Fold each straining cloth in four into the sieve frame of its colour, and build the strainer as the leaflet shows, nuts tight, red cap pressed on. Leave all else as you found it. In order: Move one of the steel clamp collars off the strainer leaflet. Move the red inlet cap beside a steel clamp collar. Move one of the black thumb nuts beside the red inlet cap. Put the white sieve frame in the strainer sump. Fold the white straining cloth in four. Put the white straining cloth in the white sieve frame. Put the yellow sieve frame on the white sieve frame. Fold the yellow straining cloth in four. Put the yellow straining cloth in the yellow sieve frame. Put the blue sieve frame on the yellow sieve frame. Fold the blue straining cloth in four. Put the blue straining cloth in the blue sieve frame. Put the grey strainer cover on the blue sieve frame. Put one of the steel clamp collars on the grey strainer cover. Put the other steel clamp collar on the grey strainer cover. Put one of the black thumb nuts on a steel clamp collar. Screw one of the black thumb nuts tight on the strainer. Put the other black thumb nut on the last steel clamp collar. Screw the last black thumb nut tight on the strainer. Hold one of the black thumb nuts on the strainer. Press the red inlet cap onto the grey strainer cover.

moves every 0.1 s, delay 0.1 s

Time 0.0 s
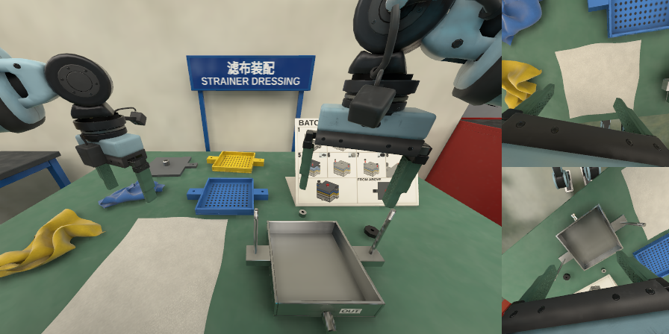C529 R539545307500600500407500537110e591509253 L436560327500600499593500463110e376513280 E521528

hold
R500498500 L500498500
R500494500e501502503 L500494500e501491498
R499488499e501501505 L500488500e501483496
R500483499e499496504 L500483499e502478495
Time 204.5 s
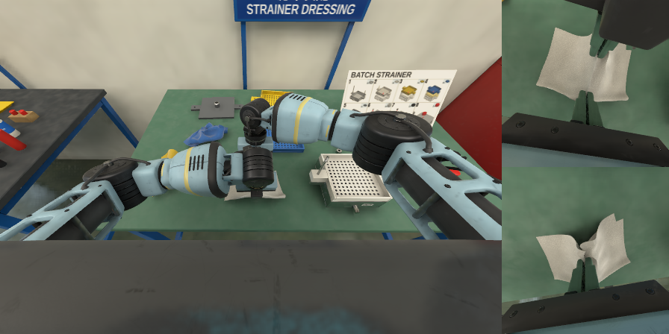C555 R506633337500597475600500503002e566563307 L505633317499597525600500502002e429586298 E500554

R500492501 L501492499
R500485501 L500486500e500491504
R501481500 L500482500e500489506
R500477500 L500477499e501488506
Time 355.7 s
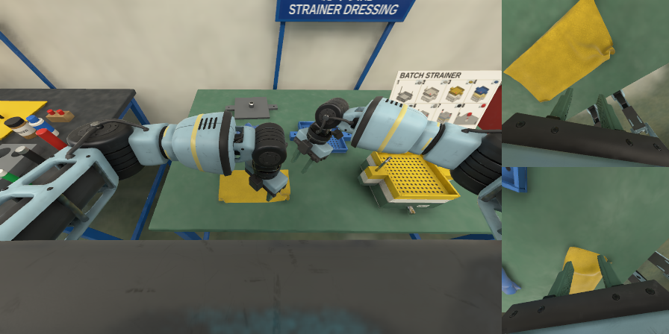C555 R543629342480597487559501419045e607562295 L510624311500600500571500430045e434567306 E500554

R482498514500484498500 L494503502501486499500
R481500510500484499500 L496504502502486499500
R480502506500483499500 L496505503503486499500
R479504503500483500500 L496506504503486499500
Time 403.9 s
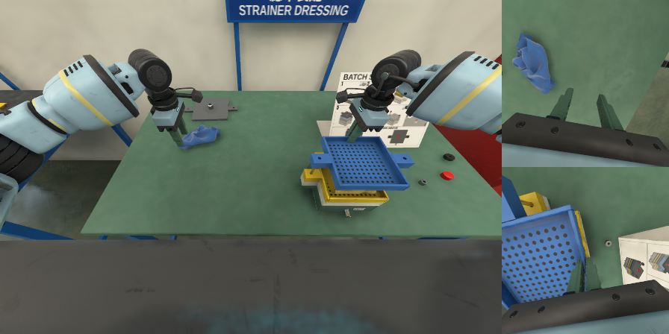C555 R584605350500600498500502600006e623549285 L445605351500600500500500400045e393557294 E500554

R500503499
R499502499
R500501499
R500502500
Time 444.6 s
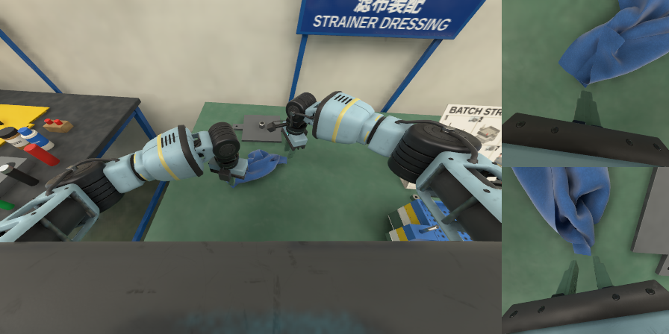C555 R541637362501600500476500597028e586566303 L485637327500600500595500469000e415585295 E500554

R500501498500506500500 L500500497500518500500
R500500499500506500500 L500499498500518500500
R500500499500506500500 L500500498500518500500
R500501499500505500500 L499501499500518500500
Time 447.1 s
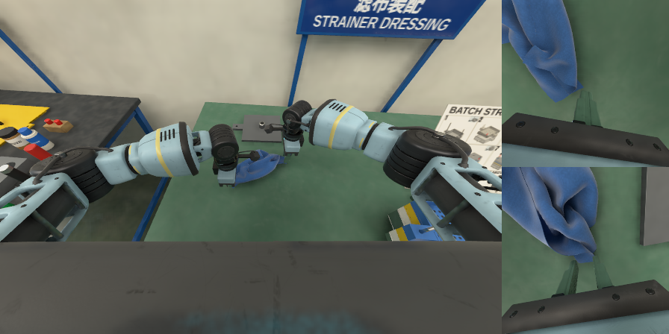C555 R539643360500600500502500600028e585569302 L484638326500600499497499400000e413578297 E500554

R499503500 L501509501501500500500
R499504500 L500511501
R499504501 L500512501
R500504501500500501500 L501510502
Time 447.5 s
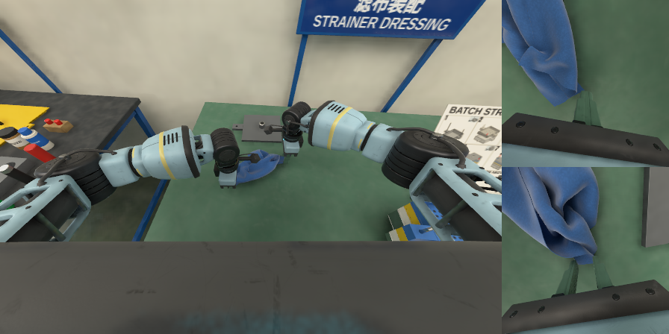C555 R538644360500600500502500600028e584570302 L484642326500600500497500400000e414580297 E500554

R500503500 L501508502
R500502500 L500506501
L500504500
hold
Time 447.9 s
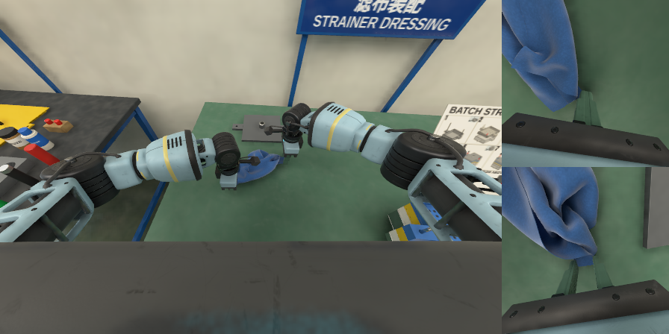C555 R538645360500600500502500600028e584571302 L485646327500600500497500400000e414581296 E500554

L500500500500499500500
hold
hold
L500500503500500500528
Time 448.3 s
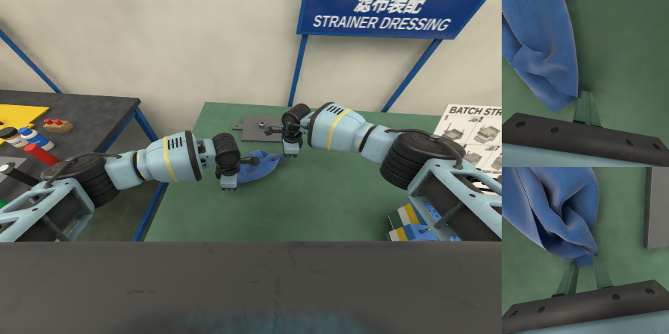C555 R538645360500600500502500600028e584571302 L485646327500600500498500400000e414581296 E500554

L500500505
L501500507
L501500507
L501500507
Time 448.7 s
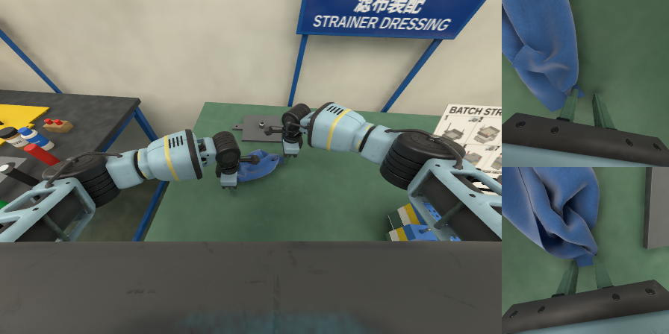C555 R538645360500600500502500600028e584571302 L485646329500600500498500400028e416581297 E500554

L500500507
L500500506
L500500506
L500500504
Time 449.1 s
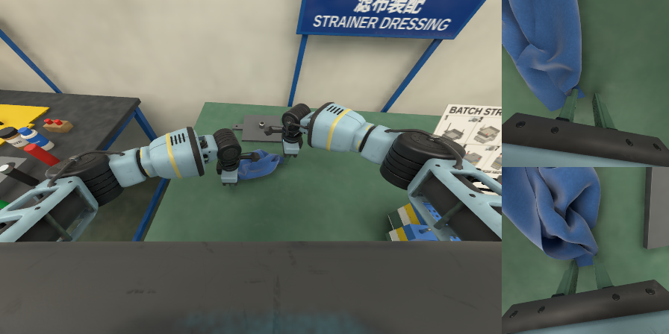C555 R538645360500600500502500600028e584571302 L485646332500600500498500400028e417581297 E500554

hold
hold
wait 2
R500502500
R500503500
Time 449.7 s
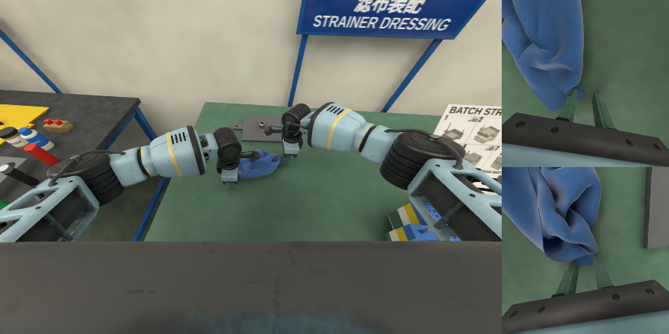C555 R538646360500600500502500600028e584571302 L485646332500600500498500400028e417581297 E500554

R500503500
R500503500
R500504500
R500504500
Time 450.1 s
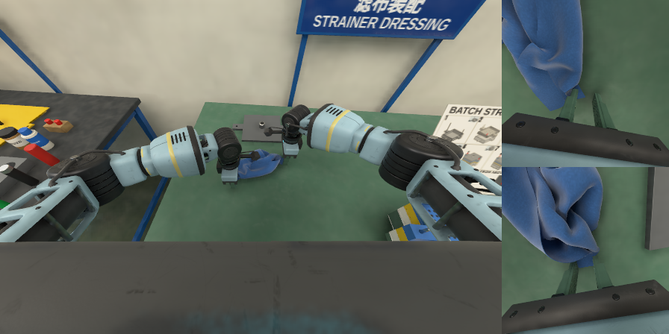C555 R538647361499600500502500600028e584571302 L485646332500600500498500400028e417581297 E500554

hold
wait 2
R501504500500500500493
R501503500
R500503499499500499493
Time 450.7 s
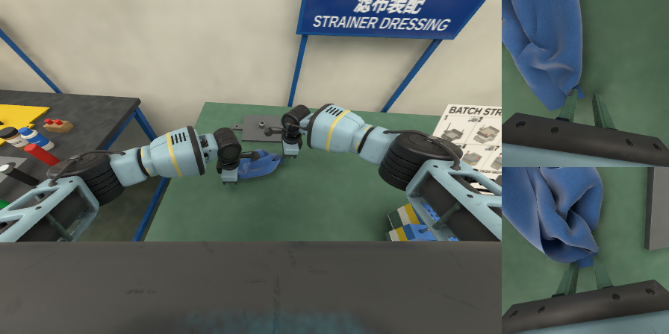C555 R538647361499600500502500600021e584571302 L485646332500600500498500400028e417581297 E500554

hold
R500503499500500500493
hold
R501503500499500500497
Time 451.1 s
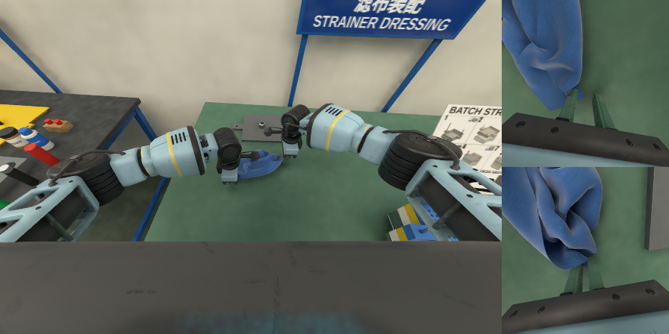C555 R538647361500600500502500600010e584571302 L485646332500600500498500400028e417581297 E500554

hold
R500504500500500499497
hold
R500503499500500500500
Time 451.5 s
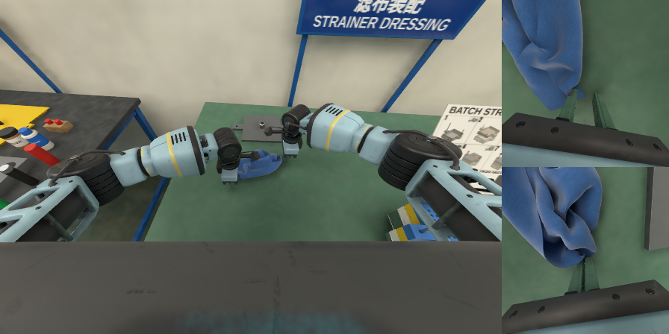C555 R538647361500600500502500600002e584571302 L485646332500600500498500400028e417581298 E500554

hold
R500503499499500500497
hold
R500504499
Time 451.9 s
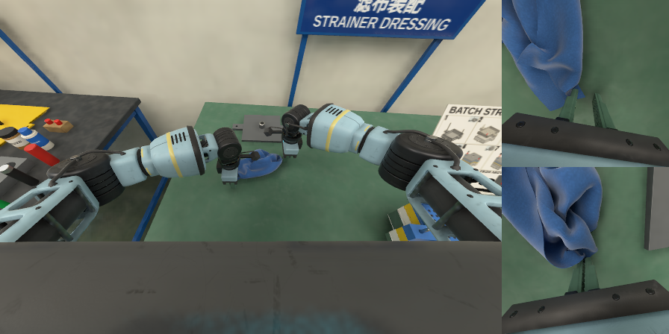C555 R538647361500600500502500600002e584571302 L485646332500600500498500400028e417581297 E500554

R500504499500500500504
R500503499
hold
hold
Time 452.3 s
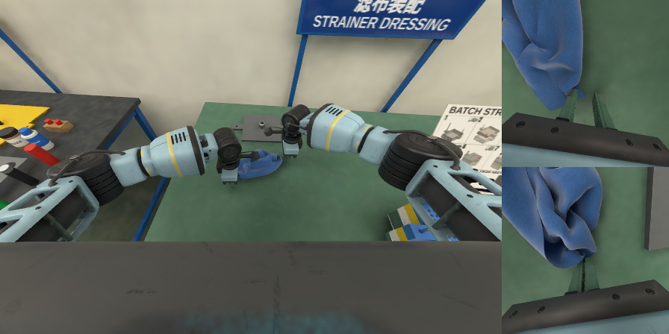C555 R538647361499600500502500600002e584571302 L485646332500600500498500400028e417581297 E500554

R500504499
hold
R500503499
hold
hold
R500504499
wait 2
L500500501501500500493
L500500502502500500500
L499500503503500500500
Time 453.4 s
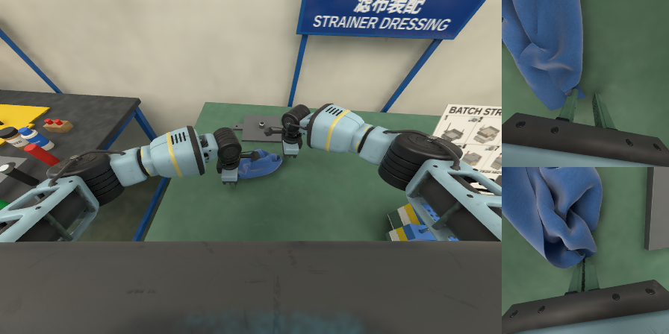C555 R538647361499600500502500600002e584571302 L485646333500600501498501400021e417581297 E500554

L499499504503501500493
L499499504504501500500
L499500504504500500495
L499500503503500500500
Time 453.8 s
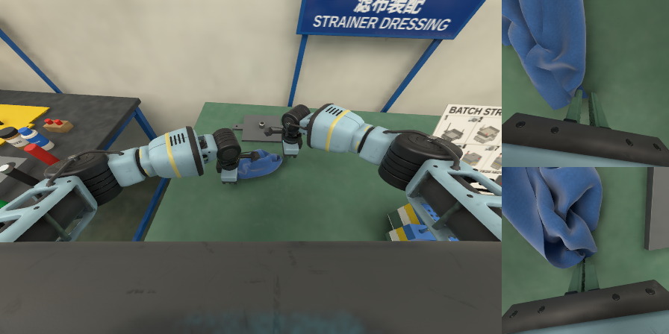C555 R538647361499600500502500600002e584571302 L485645334500600507497507400008e416580297 E500554

L499500503502500500497
hold
hold
hold
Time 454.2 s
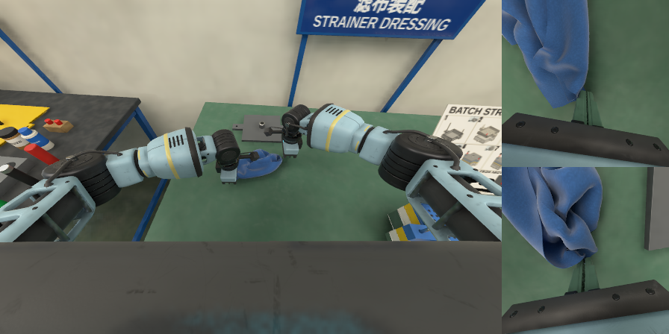C555 R538647361499600500502500600002e584571302 L484645335500600509497509400000e415580297 E500554

hold
L501501500
L501502500
L500502501
L500502501
L500502500
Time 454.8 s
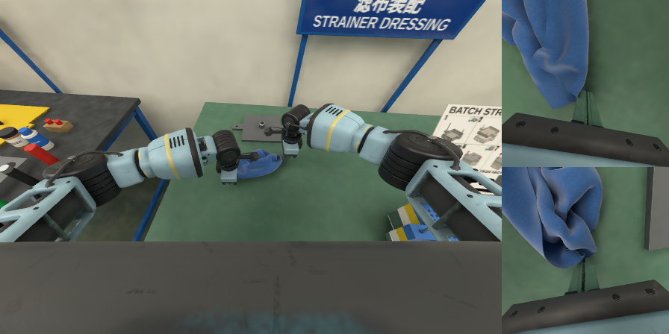C555 R538647361499600500502500600002e584571302 L484646335500600509497509400000e415581297 E500554

L500502500
L499502501
hold
L500502500
hold
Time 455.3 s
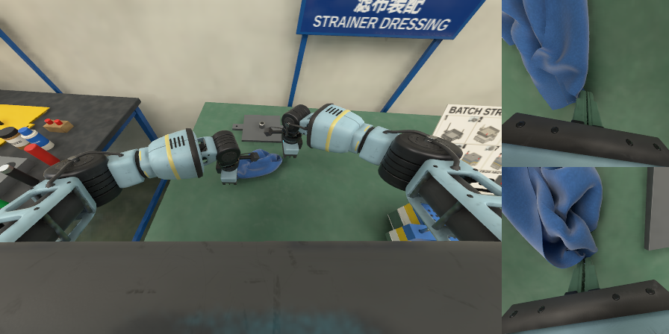C555 R538647361499600500502500600002e584571302 L484647335500600509497509400000e416581297 E500554

hold
L500502500500500500530
hold
hold
L499502500
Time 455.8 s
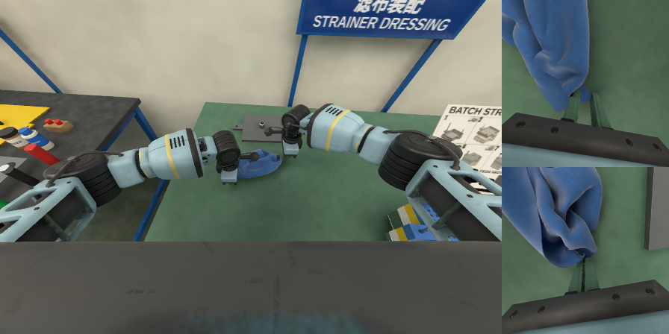C555 R538647361499600500502500600002e584571302 L485646335500600509497509400026e416581297 E500554

hold
hold
hold
L499502500
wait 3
L500502500499500500500
L500502500497500500500
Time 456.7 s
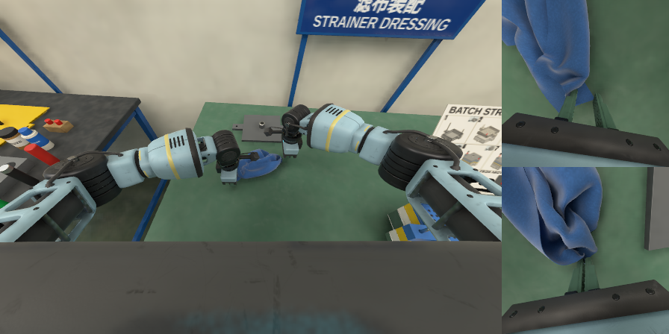C555 R538647361499600500502500600002e584571302 L485646335500600509497509400030e416581297 E500554

L500502500496500500500
L500502500495500500500
L500502500495500500500
L500502500496500500500
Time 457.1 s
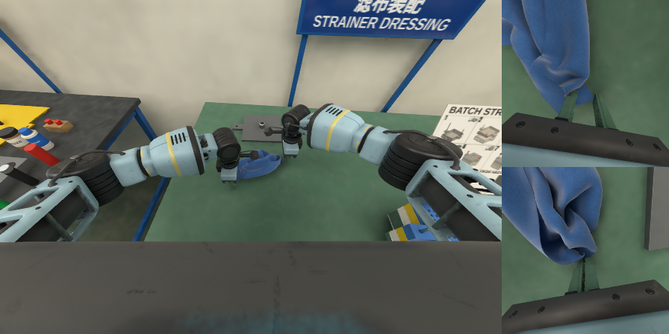C555 R538647361499600500502500600002e584571302 L485646335500600502497502400030e417581298 E500554

hold
hold
hold
L500503500
hold
hold
L500504500
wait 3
L500503500500500500493
hold
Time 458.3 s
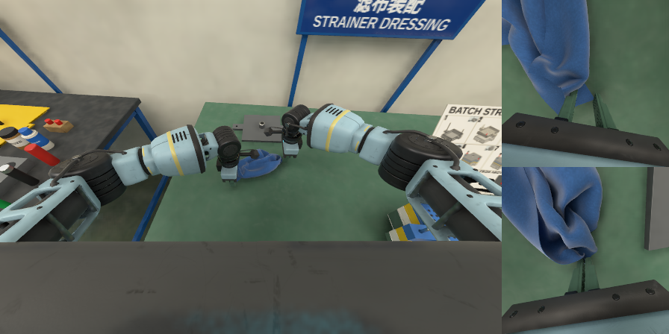C555 R538647361499600500502500600002e584571302 L485647335500600501497501400030e418581298 E500554

L499504500499500500493
hold
L499503500499500500493
hold
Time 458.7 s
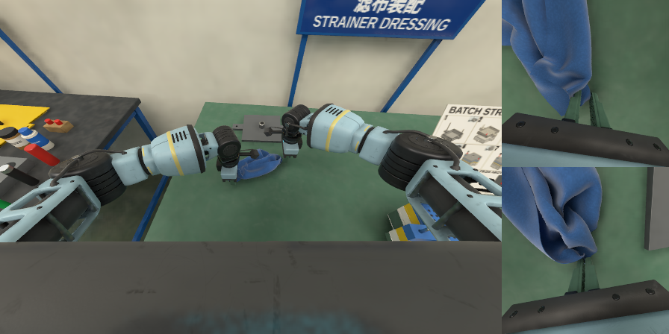C555 R538647361499600500502500600002e584571302 L484647335501600500497500400011e418581298 E500554

L500504500500499500497
hold
L500504499500500500497
hold
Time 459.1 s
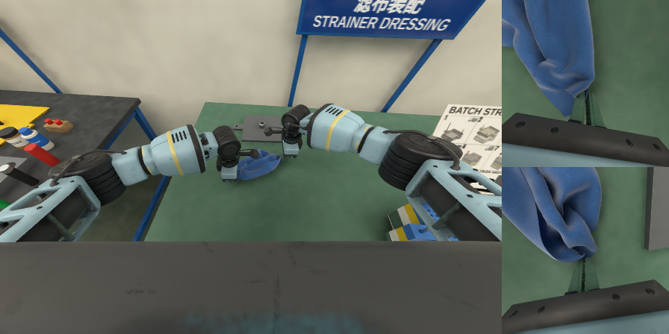C555 R538647361499600500502500600002e584571302 L485647335501600501498501400002e418581298 E500554

hold
hold
L500503499
L500503499499500500504
hold
L500504499
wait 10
R500500499 L500499499
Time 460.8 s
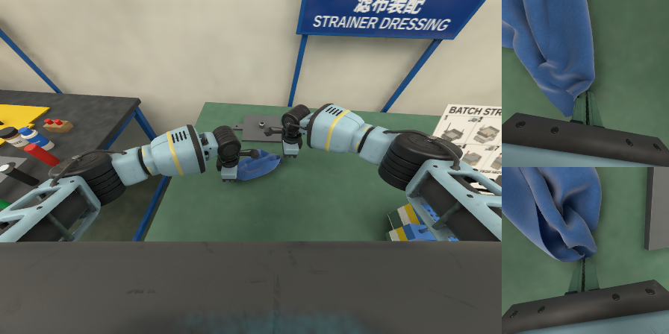C555 R538647361499600500502500600002e584571302 L485647335501600501498501400002e418581298 E500554

R500495498 L500495500
R499488498 L501487501
R498481498 L502481501
R498477497 L502477501
